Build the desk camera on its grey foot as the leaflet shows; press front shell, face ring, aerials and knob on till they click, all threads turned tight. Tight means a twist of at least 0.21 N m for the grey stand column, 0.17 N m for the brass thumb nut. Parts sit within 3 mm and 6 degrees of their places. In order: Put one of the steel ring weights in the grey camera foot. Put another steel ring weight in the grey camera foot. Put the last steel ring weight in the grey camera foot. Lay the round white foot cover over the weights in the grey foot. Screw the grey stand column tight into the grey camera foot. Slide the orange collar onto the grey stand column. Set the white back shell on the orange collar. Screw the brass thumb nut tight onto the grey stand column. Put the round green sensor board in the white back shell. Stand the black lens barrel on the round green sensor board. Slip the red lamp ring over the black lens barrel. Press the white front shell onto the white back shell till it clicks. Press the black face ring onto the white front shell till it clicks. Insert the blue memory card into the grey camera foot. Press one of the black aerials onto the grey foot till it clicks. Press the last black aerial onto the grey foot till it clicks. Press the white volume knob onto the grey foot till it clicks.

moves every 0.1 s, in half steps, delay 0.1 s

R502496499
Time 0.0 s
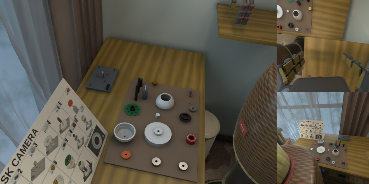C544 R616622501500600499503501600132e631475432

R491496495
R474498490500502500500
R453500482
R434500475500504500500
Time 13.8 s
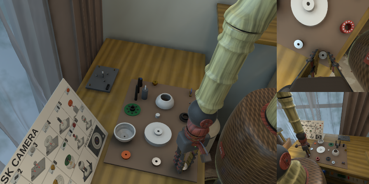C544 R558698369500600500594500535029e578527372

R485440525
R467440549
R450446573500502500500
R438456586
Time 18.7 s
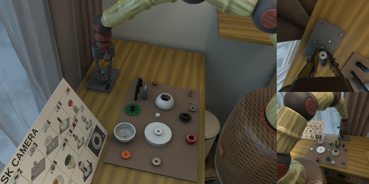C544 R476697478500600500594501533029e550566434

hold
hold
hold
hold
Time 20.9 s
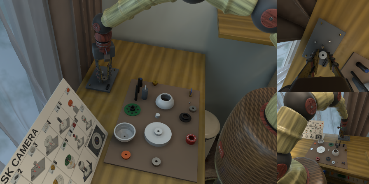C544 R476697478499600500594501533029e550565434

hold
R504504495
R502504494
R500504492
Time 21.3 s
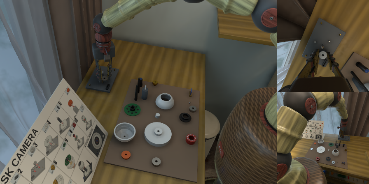C544 R476697478499600500594501533029e550566434

R500504494
R499504496
R500504500
R500504500
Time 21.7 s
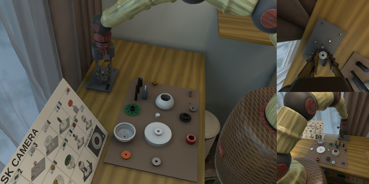C544 R475697477500600500594500533029e550566434

R501504502
R503502503
R505502504
R508502502
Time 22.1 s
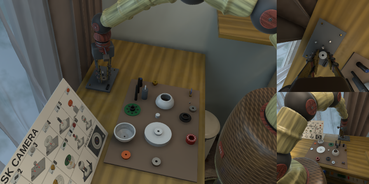C544 R475697478500600499594501533029e550567434

R511504499
R509502498
R502494499
R502496499
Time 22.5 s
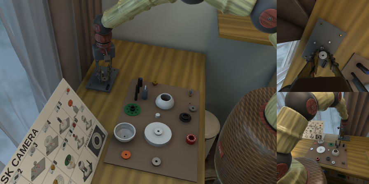C544 R476698478499600499594501533029e550566435

R502498499
R502502499499502502500
R502504499
R501504498499500502500
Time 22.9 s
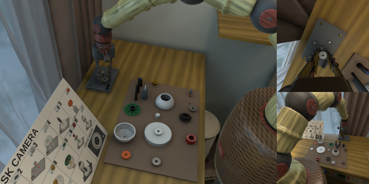C544 R476699478499600499595502532029e550567435

R501502498
R501504498
R501506498
hold
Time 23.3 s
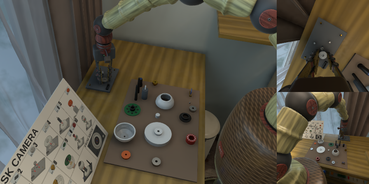C544 R476699478499600499595502532029e550568435

R503506497
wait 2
R503504497500500500500
R502496499
hold
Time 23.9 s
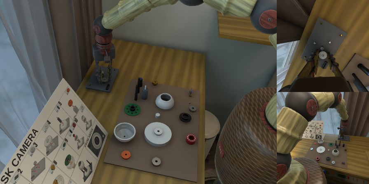C544 R476699478499600499595501532029e550568435

hold
hold
hold
R503496497500500500512
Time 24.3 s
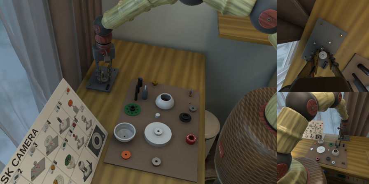C544 R476699478499600499595501532029e550568435

hold
R501494498
hold
hold
hold
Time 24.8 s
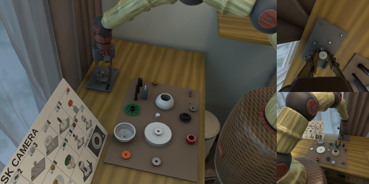C544 R476699478499600499595501532039e550568435

hold
hold
hold
R503476497
R506456493500500500505
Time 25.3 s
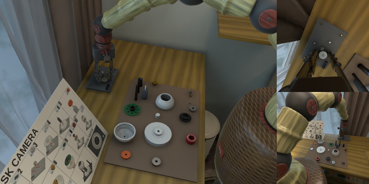C544 R476698478499600499595501532041e550567435

R516438473502494501500
R532440447500490500500
R543446423500486500500
R551458409501484498500
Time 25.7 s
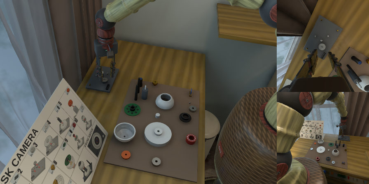C544 R481687469498600499592502538046e555552428

R554468401501482498500
R554474399499482498500
R556480400499484498500
R558486400498484499500
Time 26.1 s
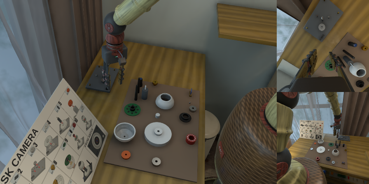C544 R493681446499600500586501551046e562538417

R559488398498482499500
R559490398501482498500
R557492398501484498500
R559496396499484498500
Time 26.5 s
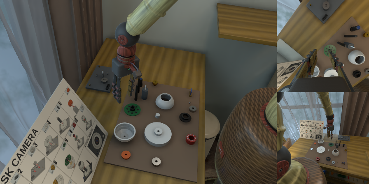C544 R504680427499600501580501560046e568529405

R557496398498484499500
R557500398498484499500
R556502400499484498500
R558506400499482498500
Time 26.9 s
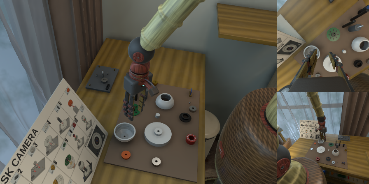C544 R516680406499600501572500569046e574524394

R556508400498482499500
R558512400498484499500
R556518402498484499500
R554526405498484499500
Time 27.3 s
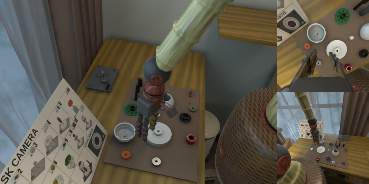C544 R529684382499600501562500578046e578521383

R546536420498484499500
R537544438498488499500
R520544466498494499500
R507536490
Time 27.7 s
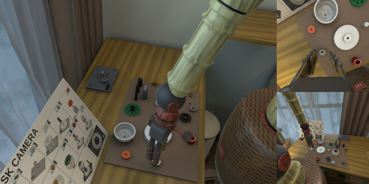C544 R535693371500600501556499583046e575526375

R499520502
R501506502
hold
hold
